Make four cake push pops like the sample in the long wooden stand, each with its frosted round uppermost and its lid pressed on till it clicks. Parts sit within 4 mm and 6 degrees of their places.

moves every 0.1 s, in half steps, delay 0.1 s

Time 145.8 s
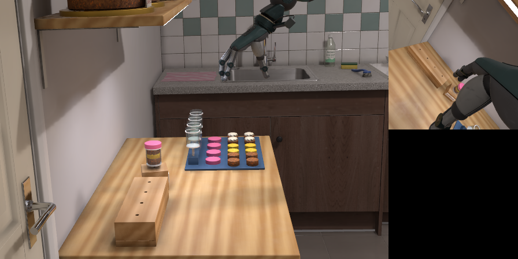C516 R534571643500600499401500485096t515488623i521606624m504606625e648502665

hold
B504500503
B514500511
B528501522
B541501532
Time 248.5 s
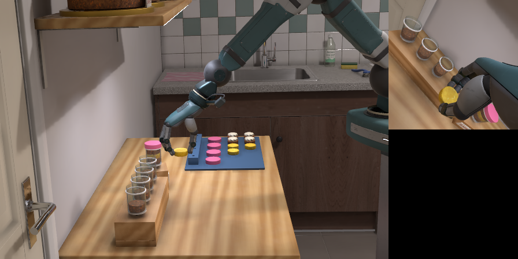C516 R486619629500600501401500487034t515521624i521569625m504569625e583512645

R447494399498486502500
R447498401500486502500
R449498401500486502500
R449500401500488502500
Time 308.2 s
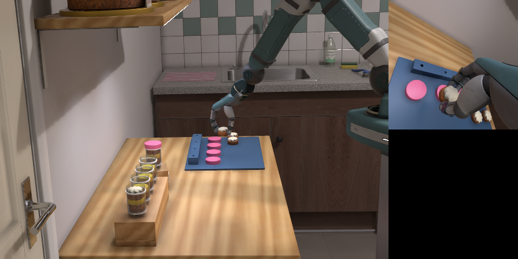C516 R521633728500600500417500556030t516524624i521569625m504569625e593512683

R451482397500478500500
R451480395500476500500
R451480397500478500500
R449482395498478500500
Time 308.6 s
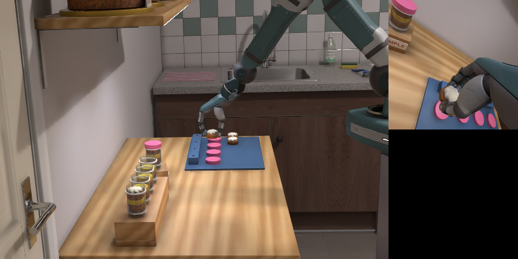C516 R511629706500600500409500541030t516524624i521569625m504569625e591509674

R449482395498478500500
R451480397500478500500
R451480397500478502500
R451480395500478502500
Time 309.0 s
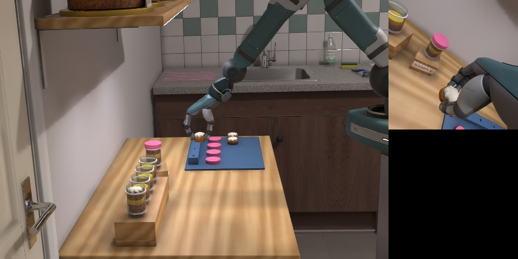C516 R500625684501600500403501525030t516524624i521569625m504569625e589509665

R453482395498480500500
R453482395498480500500
R451482397500480500500
R451482397500480500500
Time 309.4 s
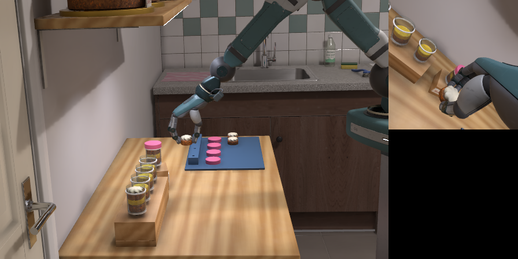C516 R490621662500600500400500509030t516524624i521569625m504569625e585510657

R453486397500482500500
R453490395498482502500
R452494395498482502500t502506499i499496500
R453496395500484500500
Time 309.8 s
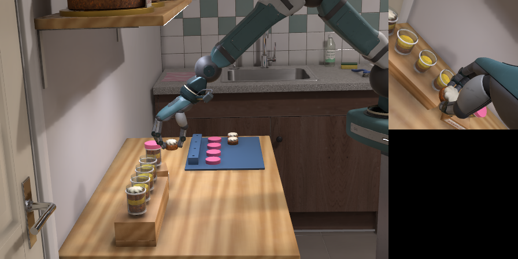C516 R480618640500600500400500494030t516524624i521569625m504569625e580515649

R453498397500484500500
R453500397500484502500
R453500399500486502500
R457502405498488502500
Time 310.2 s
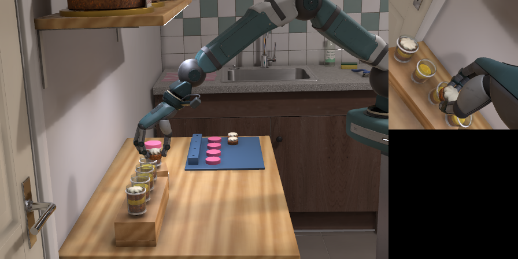C516 R469617618501600501402501481029t517524624i521569626m504569625e573523640

R467506426498490502500t500506499i500495499m500497500
R479508450500494500500
R490506474500496500500
hold
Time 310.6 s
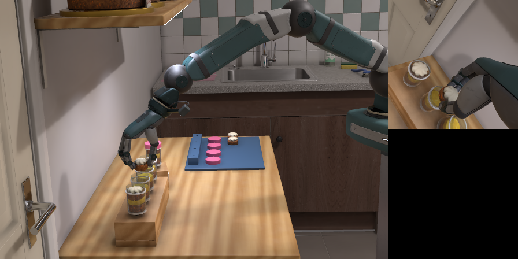C516 R462618601501600500403501474029t517524624i521568626m504568625e568533633

Rt499504499i500497499m500499500
Rt499503500
Rt499502500i500498500
R500508500
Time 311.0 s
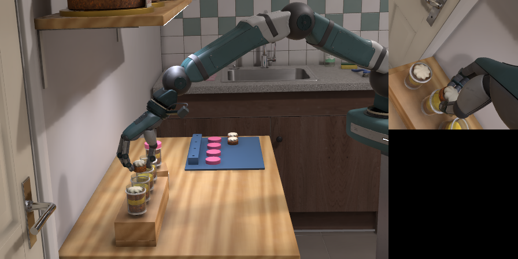C516 R461619600500600500404500473029t516524624i521568625m504568626e567534633

R500516500i500499500m500500499
R500520500t500502500
R500518500t500501500m499500500
R500510500i500499500m500500501
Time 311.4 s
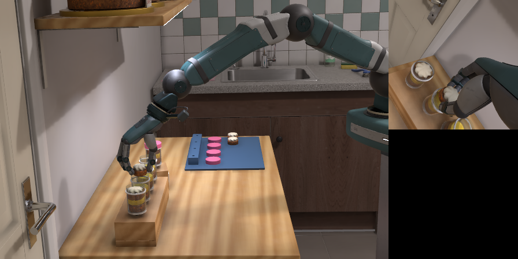C516 R461622600500600500404501473030t516523625i521569626m504569625e567535633

Rt500499500i500501500m500501501
Rt500497500i500503500m501503500
Rt500495500i500505500m500505500
Rt500491500i500510500m500512500
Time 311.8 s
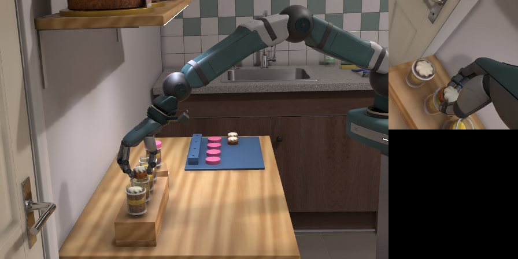C516 R461623600500600500404500473033t516522625i521570626m504570626e566535633

Rt500494500m500511500
Ri500505500m500510500
Rm500502500
Rm500498500
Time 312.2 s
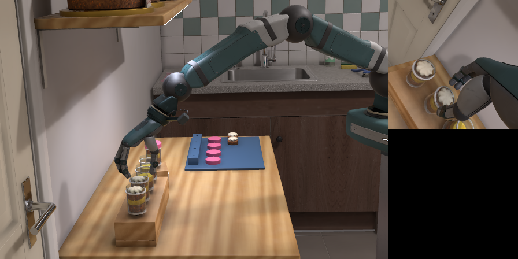C516 R461623600500600500404500473050t515515625i521579626m504581626e566535633

hold
hold
R508482516500502500500
R521468538500506500500
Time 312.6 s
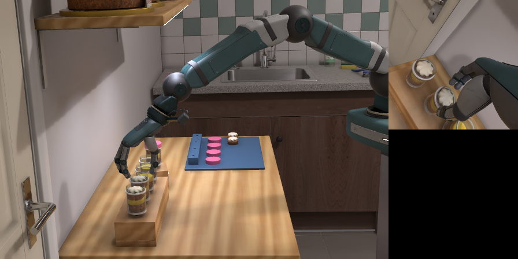C516 R461623600500600500404500473050t515514625i521579626m504580626e566535633

R535472566500510500500
R545488587500512500500
R549498597500514500500
R551500601500516500500
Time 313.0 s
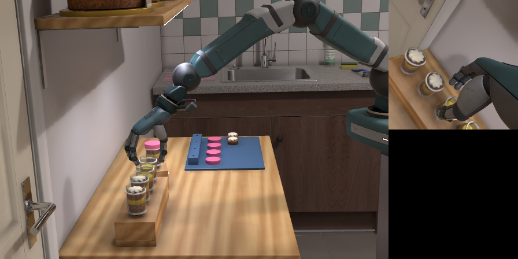C516 R468618613500600500402500480050t515514625i521579626m504580626e572525639

R551500601500516500500
R549500603500516498500
R547502603502516498500
R547504603500518498500
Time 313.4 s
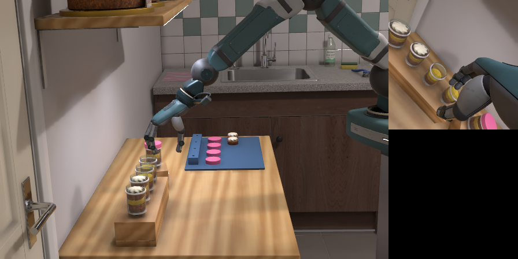C516 R479618635500600500400500492050t515514625i521579626m504580626e580515647

R547510603500518498500
R547516603500518500500
R545520603500520500500
R543520603500520500500
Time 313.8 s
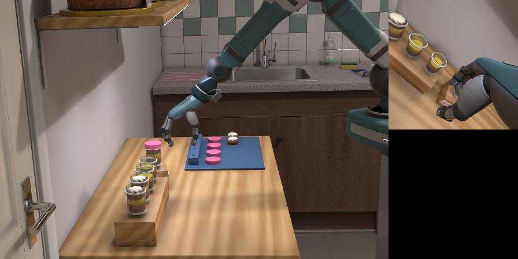C516 R490620657500600500400500506050t515514625i521579626m504580626e585510655

R545522605502520498500
R545522605500520498500
R543522605500522500500
R543522605500522500500
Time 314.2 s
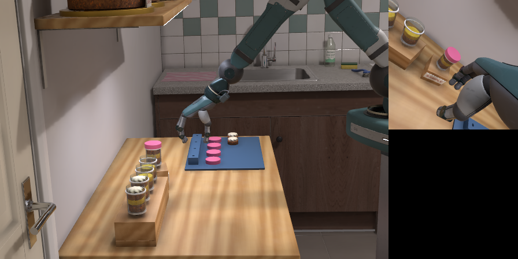C516 R499625679500600500402500522050t515514625i521579626m504580626e588509663

R543522605500522500500
R541520605502522500500
R542522607502522500500
R542522607500522500500
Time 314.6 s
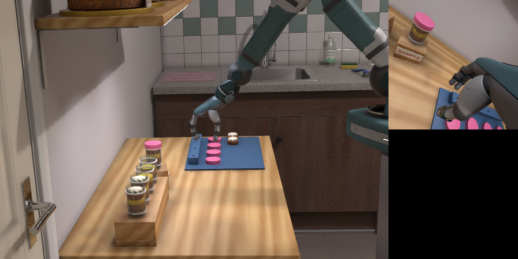C516 R508630701500600500408500538050t515514625i521579626m504580626e589510672

R542520607500522500500
R542520607500522500500
R542520607500520500500
R542522607500520500500
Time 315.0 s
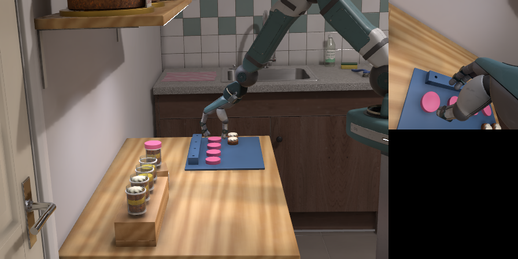C516 R516634724500600500415500553050t515514625i521579626m504580626e590514682

R540522607500520500500
R538522607502520500500
R538520607502518500500
R538520607502518500500
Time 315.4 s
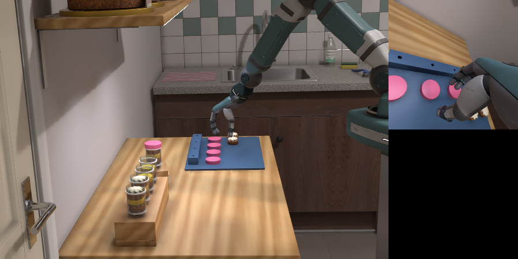C516 R524639747500600500425500566050t515514625i521579626m504580626e591519693

R537522605500518500500
R533524598500516500500
R527528578502512500500
R519528552502508500500
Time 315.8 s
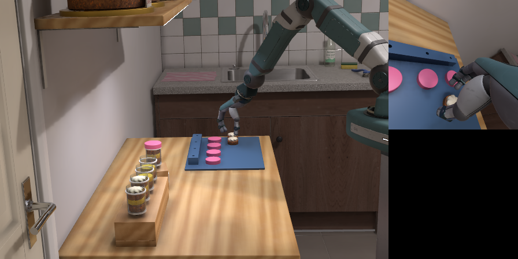C516 R531644769500600499434501575050t515514625i521579626m504580626e592528704

R510518524
R506506508
hold
hold
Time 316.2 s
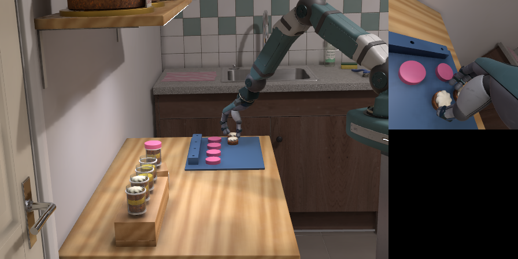C516 R533648776500600500437500578050t515514625i521579626m504580626e593532708

hold
R498504500
R498508500
R500510500
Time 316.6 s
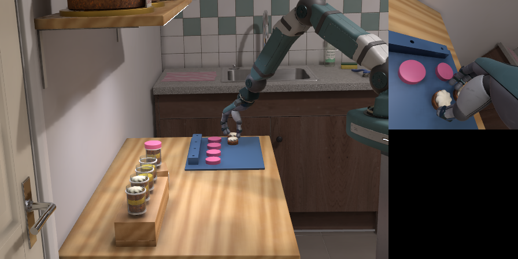C516 R533649776500600500437500578050t515514625i521579626m504580626e593532709

R500510500
R500510500
R500510500
R500510500
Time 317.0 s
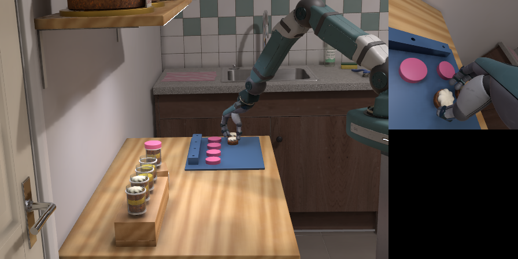C516 R533651776500600500437500578050t515514625i521579626m504580626e592534709

R500510500
R500508500
R500508500
R500510500
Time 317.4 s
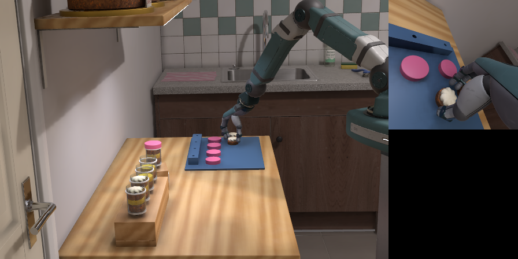C516 R533653776500600500437500578050t515514625i521579626m504580626e591535710

R500510498
R500510498
R500510500
hold
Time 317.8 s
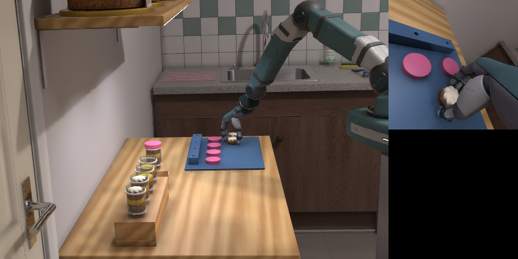C516 R533656776500600500437500578050t515514625i521579626m504580626e591537711

hold
Rt500506500i500495500m500494500
Rt500511500m500489500
Rt500506500i500494500m500494500
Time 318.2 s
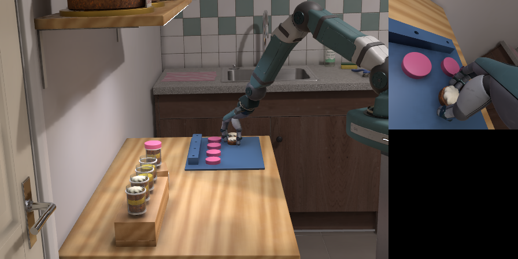C516 R533656776500600500437500578045t515516625i521577626m504577626e591537711

Rt500505500i500493500m500494500
Rt500502499i500497499m500499499
Rt500506499i500496499m500497499
Ri500498499
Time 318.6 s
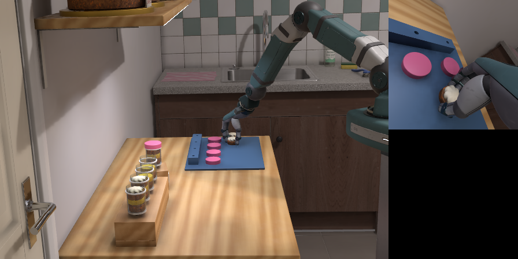C516 R533656776500600500437500578036t516521625i521572626m504572626e591537711

hold
hold
R498472494m500497499
R494444486500498500500
R481434460500494500500
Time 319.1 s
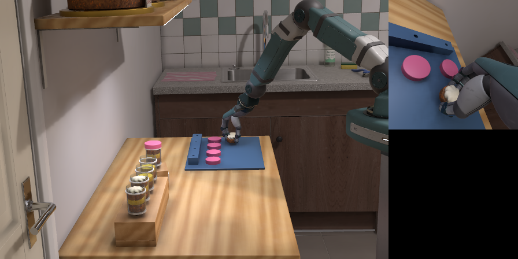C516 R533652775500600500437500577034t516522625i521571625m504571625e591535710

R469442432500488500500
R459454413500484500500
R455466405500482500500t500505499i500497500m500497500
R455470401500482500500t500506499i500496500
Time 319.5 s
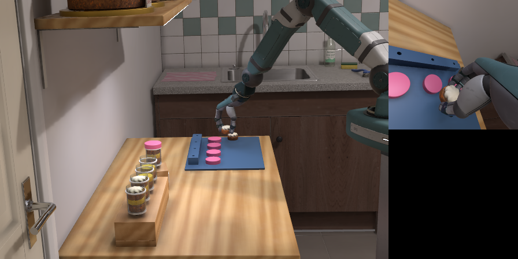C516 R526640760500600501429499571033t516523625i521571625m504571625e592524701

R453472401498480500500
R451472399498480498500t500507499i500496499m500496499
R451472399498480500500i500496499
R453470399500480500500m500496499
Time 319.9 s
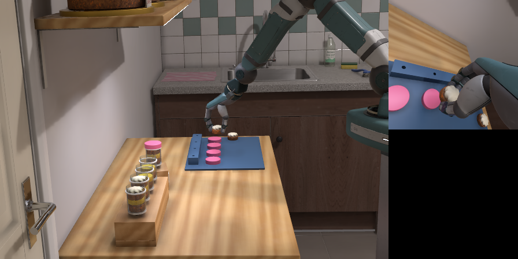C516 R516634739500600500420500559031t516523624i521570625m504570626e590518690

R453470399500480500500
R451470399500480500500
R451472397498478500500
R453472397498478500500
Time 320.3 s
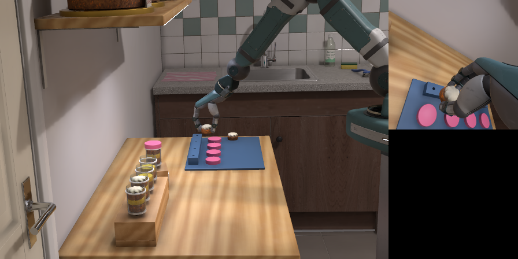C516 R506628717500600500411500546030t516524625i521569625m504569625e589513679

R453470399500480500500
R453470397500480500500
R453472397500480500500
R453474397500480500500
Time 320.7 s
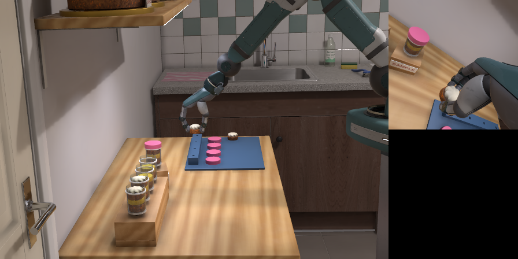C516 R497621695500600500405500531030t516524625i521569625m504569625e588510670

R453478397500480500500t499505499
R453484395500480500500t499506499
R451492395500480500500t499505499i500498500
R451496395500480500500t500504499m500498499
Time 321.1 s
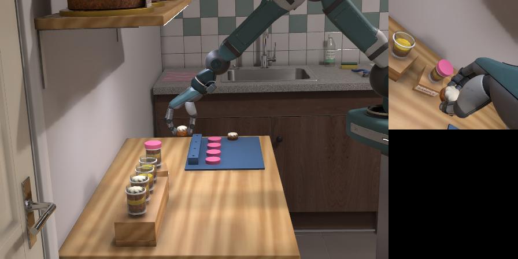C516 R487617673500600500401500516030t515524624i521569625m504569625e586511662

R453500395500482500500
R453500395498482502500
R455502395500482502500i500499499
R454502393500482500500i500498499
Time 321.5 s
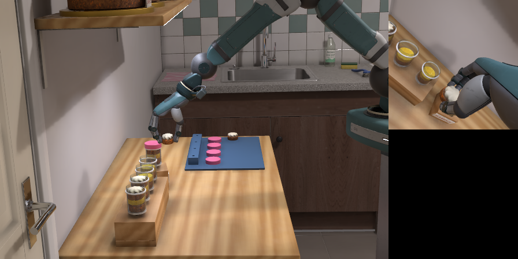C516 R476617651500600500400500501030t515524624i521569625m504569625e580515654

R452500395500484500500t501506499i500497499m500497499
R453500399500484502500t500505499i500498500
R459502405500486502500t500506499i500497500
R469508424500490500500
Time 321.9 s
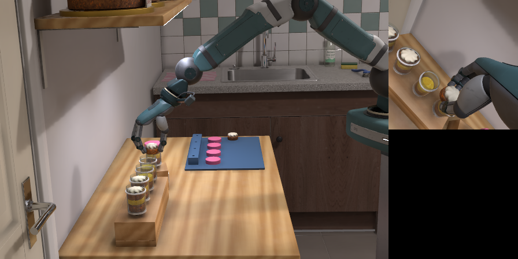C516 R467617629500600500401500488030t515524624i521569625m504569625e573522646

R477510448500494500500
R490506474500496502500
R498502492t500504500i500498500
hold
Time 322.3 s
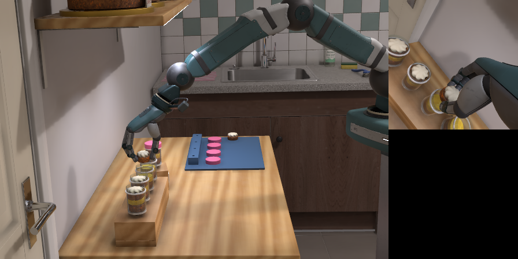C516 R463619620500600500401500483029t515524624i521569625m504569625e569528641

Rt500504499
R500502500i499499499m500498500
R500508500t500503499
R500514500
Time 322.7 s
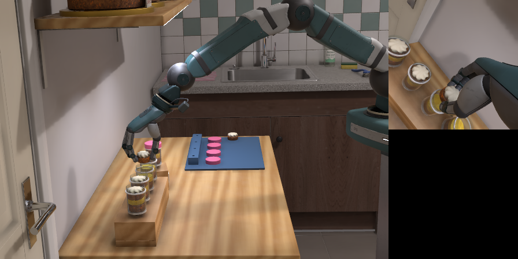C516 R463619620500600500401500483030t515524624i521569625m504569625e569528641

R500518500t500504499i500498500
R500516500t500503499i500499500
R500510500t500501500m500499500
Rt500499500i500501500m500501500
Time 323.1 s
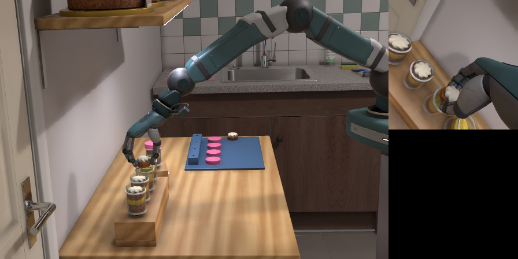C516 R463623620500600500401500483030t515524624i521569625m504569625e568530641

Rt500497500i500503500m500504500
Rt500495500i500506500m500506500
Rt500491500i500509500m500511500
Rt500493500i500506500m500510500
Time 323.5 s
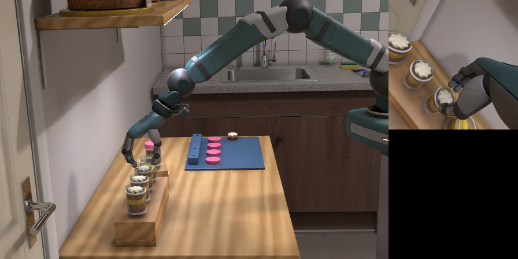C516 R463623620500600500401500483038t515520624i521573625m504573625e568530641

Rt500496500
Ri500501500m500501500
Rm500498500
hold
hold
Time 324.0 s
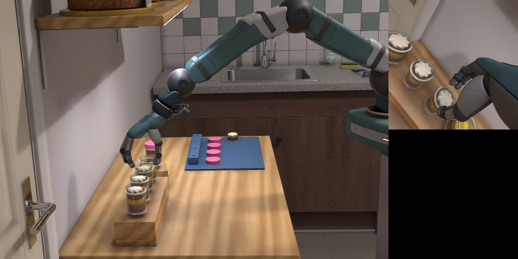C516 R463623620500600500401500483049t515515624i521578625m504580625e568530641

R510482516500504500500
R523468536500506500500
R541474561500510500500
R553490579500512500500
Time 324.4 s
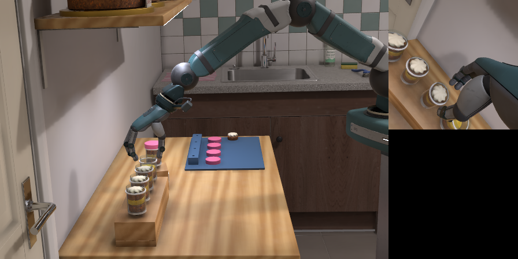C516 R466619625500600500401500487049t515515624i521578625m504579625e571526642

R557498589500514498500
R559500593500516498500
R557504595500516500500
R557508597500516500500
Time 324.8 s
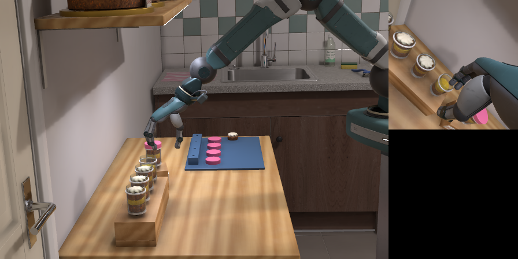C516 R478618644500600500400500498049t515515624i521578625m504579625e579516650

R555512597500518498500
R551516597500518498500
R551518599502518498500
R551520601502520498500
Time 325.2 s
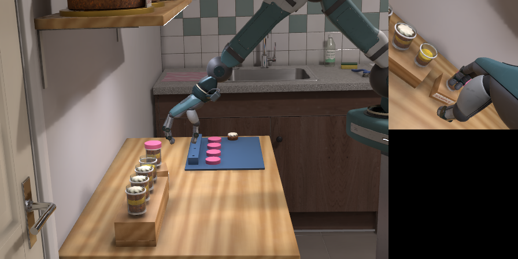C516 R490621665500600500401500512049t515515624i521578625m504579625e585511657

R551520601500520500500
R549520599500520500500
R547520601500522500500
R545518603500522500500
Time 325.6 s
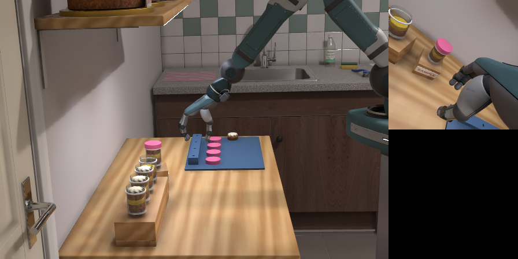C516 R501626686500600500404500527049t515515624i521578625m504579625e588509665

R545518603500522498500
R545520605502522498500
R543520605502522500500
R541520605502522500500
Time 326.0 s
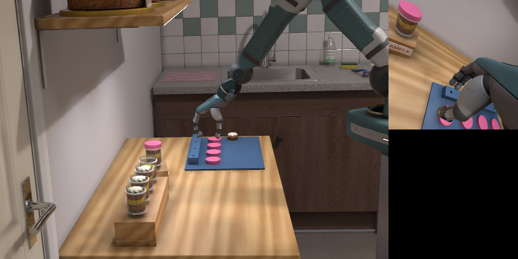C516 R510630708500600500410500543049t515515624i521578625m504579625e590510674

R541518605502522500500
R541518605500522500500
R538518607500520500500
R538520607502520500500
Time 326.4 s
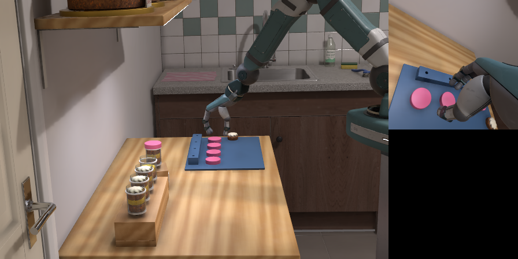C516 R518634730500600499418500557049t515515624i521578625m504579625e591513683

R535520606502520500500
R536518608500518500500
R534518608500518500500
R532518608502518500500
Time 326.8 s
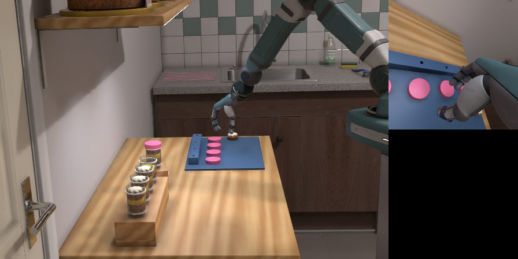C516 R525638753500600499427501569049t515515624i521578625m504579625e592520694

R532520608502516500500
R530520606502516500500
R527520606500514500500
R525520600500514500500
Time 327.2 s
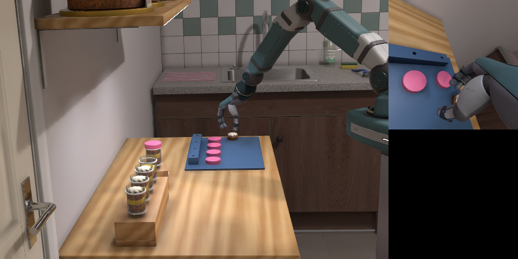C516 R531643777500600499437501577049t515515624i521578625m504579625e593529706

R521524576502510500500
R515528550502506500500
R506518526
hold
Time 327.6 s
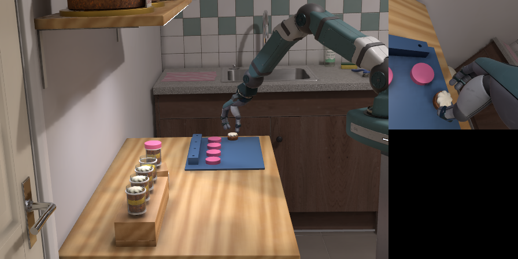C516 R534648791501600499442501581049t515515624i521578625m504579625e594539714

hold
hold
hold
R500504500
R500508498
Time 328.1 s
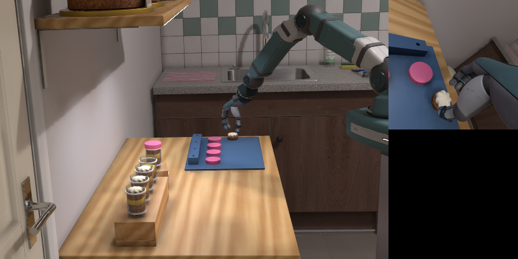C516 R534648792500600500442500581049t515515624i521578625m504579625e594540715

R500510498
R500510500
R500510500
R500510500
